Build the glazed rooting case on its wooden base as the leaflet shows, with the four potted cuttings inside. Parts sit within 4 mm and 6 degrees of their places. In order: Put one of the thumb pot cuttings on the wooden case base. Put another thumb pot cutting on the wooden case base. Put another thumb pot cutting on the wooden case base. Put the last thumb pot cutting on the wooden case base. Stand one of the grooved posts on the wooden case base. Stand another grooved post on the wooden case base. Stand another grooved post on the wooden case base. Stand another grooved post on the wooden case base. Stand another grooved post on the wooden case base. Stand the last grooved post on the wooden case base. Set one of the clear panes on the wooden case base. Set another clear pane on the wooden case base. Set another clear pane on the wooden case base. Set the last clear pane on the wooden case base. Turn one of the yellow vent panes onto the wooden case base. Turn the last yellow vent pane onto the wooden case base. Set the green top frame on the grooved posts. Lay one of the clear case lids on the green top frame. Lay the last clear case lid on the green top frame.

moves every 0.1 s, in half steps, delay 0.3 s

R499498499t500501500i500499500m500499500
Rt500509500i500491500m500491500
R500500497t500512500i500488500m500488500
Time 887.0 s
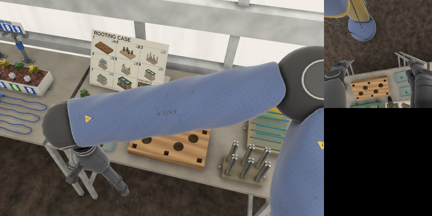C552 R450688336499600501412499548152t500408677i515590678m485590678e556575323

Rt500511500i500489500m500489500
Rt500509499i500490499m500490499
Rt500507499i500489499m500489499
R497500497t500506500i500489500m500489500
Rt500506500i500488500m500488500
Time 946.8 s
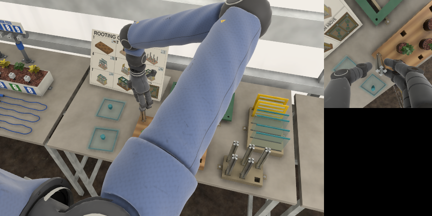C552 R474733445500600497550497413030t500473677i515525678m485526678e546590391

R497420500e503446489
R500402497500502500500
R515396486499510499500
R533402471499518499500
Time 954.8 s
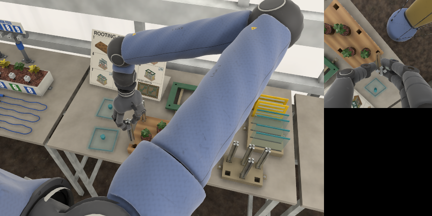C552 R465721409497600499414497450011t500484676i515516677m485519678e560590382

Rt500513495i500490496m500486495
Rt500515494i500489496
hold
R497498500i500490496m500485494
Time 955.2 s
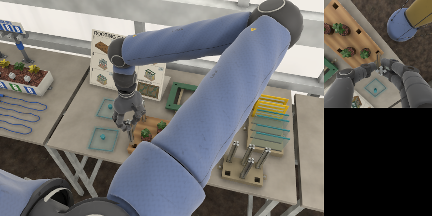C552 R466721409497600500414497450011t500484676i515516677m485519678e560590382

hold
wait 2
R503510492501502499500
R507522487504504499500
R504526490
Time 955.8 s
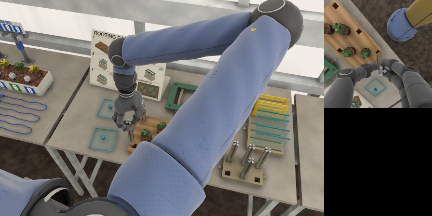C552 R466721410497600500414497450011t500484676i515516677m485519678e560590382

R500520497
R496510498
hold
hold
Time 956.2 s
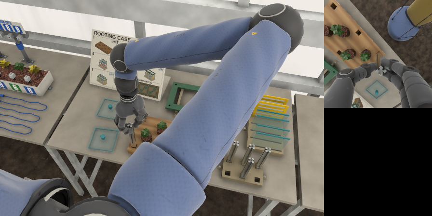C552 R467726408498600501413499451011t500484676i515516677m485519678e562594381

hold
R499512499
R499526499
R499526499
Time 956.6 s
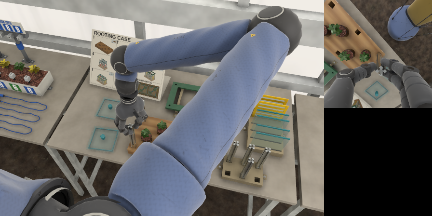C552 R467727408498600501413499451011t500484676i515516677m485519678e561594381

R497518500t500511495i500492497m500489496
R496510498t500504499i500497499m500496499
Rt500499500i500501500m500501500
R497500497t500498500i500502500m500502500
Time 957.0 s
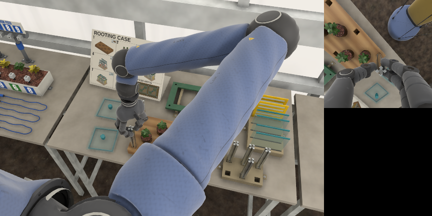C552 R467732408498600501413498451011t500484676i515516677m485519678e561598382

Rt500497500i500503500m500503500
Rt500496500i500504500m500504500
Rt500491500i500509501m500508500
Ri500506501m500505500
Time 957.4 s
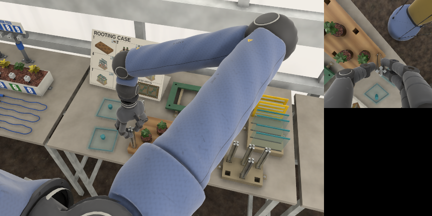C552 R467733408498600501413498451015t500482677i515517677m485521678e561599382

Rt500495500m500502500
R499482499i500502500m500499500e504484496
R499462499i500501500
R499432499
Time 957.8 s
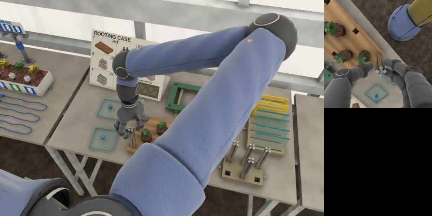C552 R467733408498600501413498451030t500473677i515524678m485527678e561599382

R499408499
R516398496e526428467
R544406491
R570426486
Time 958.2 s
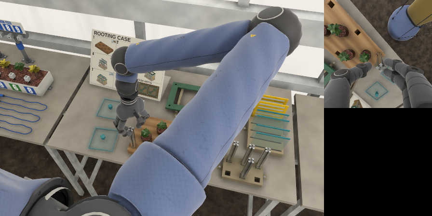C552 R467723408497600502413499451030t500473677i515525678m485526678e563589380

R591450483
R604472481499500499500e572484416
R607484482e567490414
R604490481e567500411
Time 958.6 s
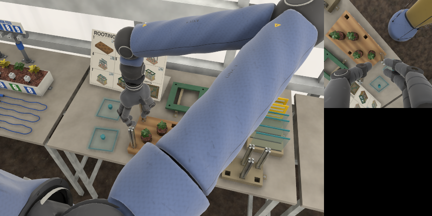C552 R479705406497600502413499451030t500473677i515525678m485526678e575578366

R605498480499500499500e567510408
R605502480e560512410
R607506479500498497500e553514411
R608506480e548514411
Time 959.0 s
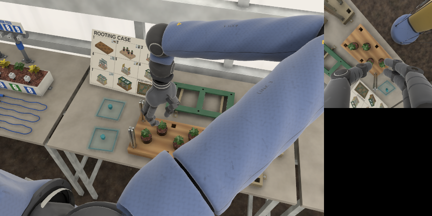C552 R502702403497600501413499451030t500473677i515525678m485526678e590577347

R607508479
R605508480500500497500
R605510480e533518422
R604510481e527518427
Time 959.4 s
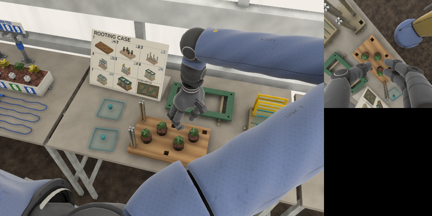C552 R526704399498600501413499450030t500473677i515525678m485526678e602580327

R604512481500500497500e524522430
R602520480e522524433
R598526481500500497500e517522442
R584532484
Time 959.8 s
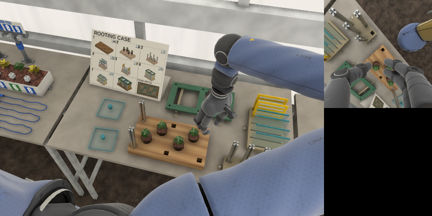C552 R550707395499600501413499450030t500473677i515525678m485526678e609584310

R561538489
R534536492
R513528496
R501516499
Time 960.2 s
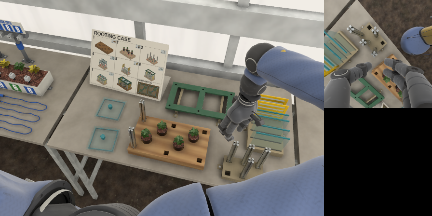C552 R570714392499600500413500450030t500473677i515525678m485526678e612589300

hold
hold
R496496498
hold
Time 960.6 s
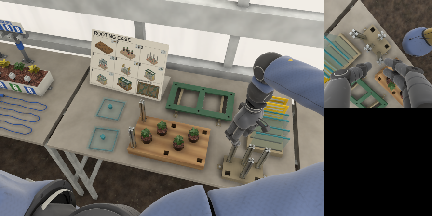C552 R574720391500600500413500450030t500473677i515525678m485526678e612591300

hold
R494496500
hold
hold
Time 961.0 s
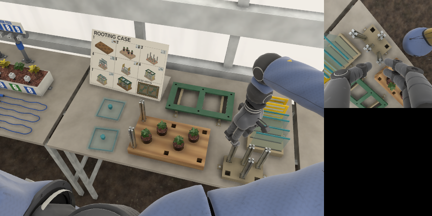C552 R574720391500600501413500450030t500473677i515525678m485526678e612591300

R497500500
R496518498500498500500e500520506
R494540500e503538506
R494556500
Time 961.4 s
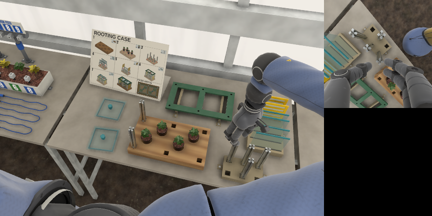C552 R573720392500600501413500450030t500473677i515525678m485526678e612591301

R496558498t500505500i500496500m500496500
R496544498t500506500i500495500m500495500
R496526498i500495500m500495500
R497510497t500506500i500495500m500495500
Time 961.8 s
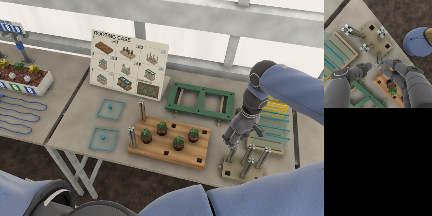C552 R573731392500600500414500449029t500474677i515525678m485525678e612598304

Rt500506500i500495500m500495500
Rt500506500i500495500m500495500
Rt500500499i500499500m500495500
Rt500502499i500498499m500499500
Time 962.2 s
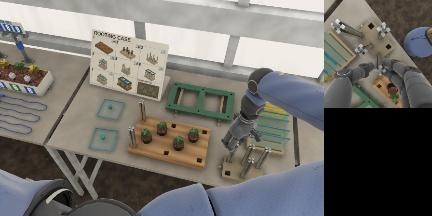C552 R573735392500600500414500449016t500481677i515519678m485519678e612599304

Rt500508497i500494498m500496498
R496494498t500515495i500490497m500493497
R496474498m500492497
R497450500t500512495i500489496m500492497
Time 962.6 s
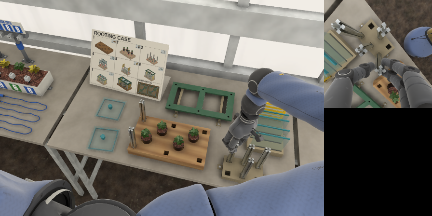C552 R573735392500600501414500449014t500481677i515519678m485516678e612600304

R496422501e502472484
R491402503t500512495i500488495m500491496e499462487
R477396514t500513494i500486495m500490496
R460404527t500515494m500489496
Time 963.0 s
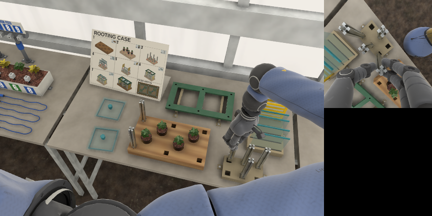C552 R573726392500600501414500449011t500484676i515519679m485516678e613596301

R439422544t500516493i500485494m500488495
R425442555e477466574
R415464561499500501500e469472590
R412478564e466482592
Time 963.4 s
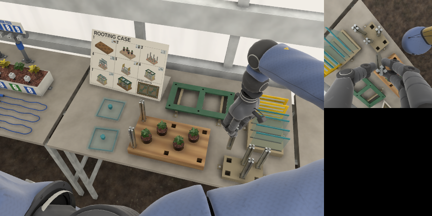C552 R565706397500600501414501449011t500484676i515518678m485516678e611588305

R411492563e465492591
R409498561500500503500e462498588
R409502561e458502589
R411506563501502501500e454506591
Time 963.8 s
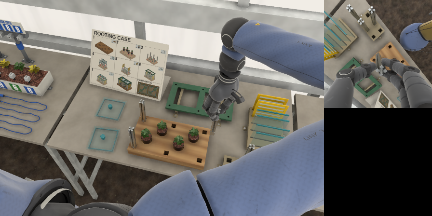C552 R547701411500600500414500450011t500484676i515518678m485515677e603583326

R411512563e452506586
R415520561
R421534556500500503500
R432548548
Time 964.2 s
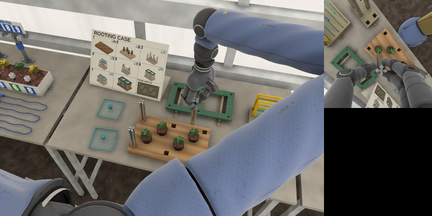C552 R528704425499600500413499450011t500484676i515518678m485515677e592582346

R454556530
R473554515e481532529
R487542504
R496526498
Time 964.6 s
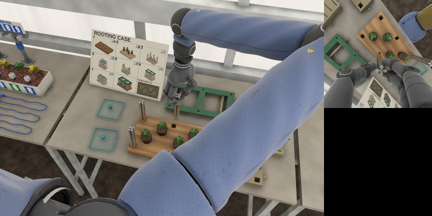C552 R513714435498600499413497451011t500484676i515518678m485515677e582589361

R497512497
Rt500514495i500486495m500490497
Rt500516493i500485494m500489496
hold
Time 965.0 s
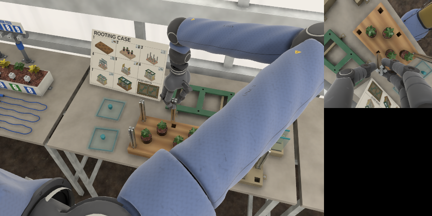C552 R512721436497600500413497450011t500484676i515518678m485515677e581593363

hold
hold
R500496497
hold
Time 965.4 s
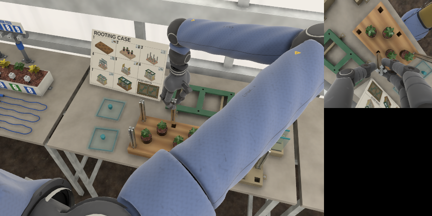C552 R512721436497600500413498450011t500484676i515518678m485516678e581593363

hold
hold
R499506499499498499500
R499516499497494500500
R497522497497492500500
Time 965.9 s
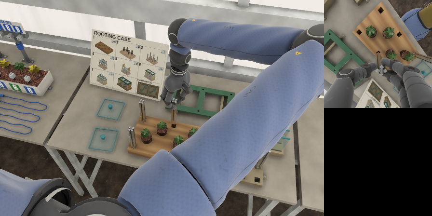C552 R512721436497600500413498450011t500484676i515518678m485516678e581593363

R497522497497494500500
R497518497
R497512497
R497504497
